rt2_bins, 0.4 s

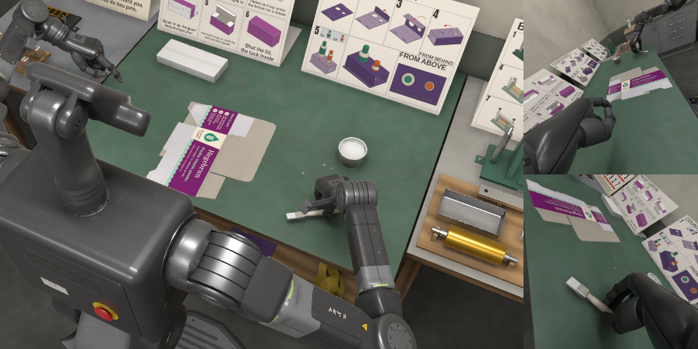R 420 -268 830, 0 0 -100, 77 63 0, 8, tips 16 31 125, 22 55 126, 4 54 125, -12 49 121, -28 51 109. L 485 407 919, -10 -24 -97, -44 88 -17, 0, tips 33 -78 95, 29 -110 122, 5 -40 64, -10 -37 59, -22 -38 55. Base. Camera -319 -427 1976, 54 24 -81, 42 -91 1

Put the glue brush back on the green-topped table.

0 127 128 120 128 128 128 255 128 128 128 128 128 128 128 128 128 128 128 128 128 128 128 128 128 128 128 128 128 255 128 128 128 128 128 128 128 128 128 128 128 128 128 128 128 128 128 128
